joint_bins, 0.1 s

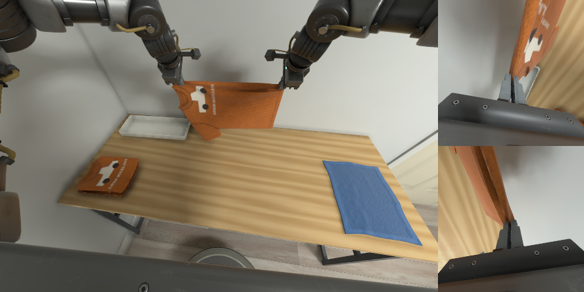R joints 118 20 -113 83 -65 -2 63, 705 -184 348, 54 1 -84, 84 0 54, 4. L joints 121 22 -119 86 -61 0 -115, 701 205 347, 54 1 -84, -84 -1 -54, 4. Torso joints 725. Base. Head 5 50. Camera 127 6 656, 64 6 -77, 9 -100 0

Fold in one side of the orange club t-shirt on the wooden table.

128 130 129 129 129 126 129 0 129 128 128 127 128 128 127 0 128 128 128 128 128 128
